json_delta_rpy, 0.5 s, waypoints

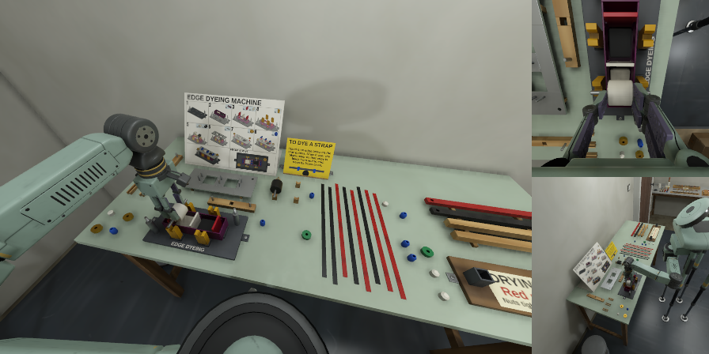R 604 202 109, 0 0 -100, -94 34 0, 39. Base. Camera 237 -12 552, 71 -11 -70, -15 -99 0

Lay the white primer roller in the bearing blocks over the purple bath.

{"arm": {"position": {"x": 0.0, "y": 0.0, "z": -18.0}, "grip": 0.25}, "base": {"forward": 0.0, "left": 0.3, "turn_left": 0.0}}
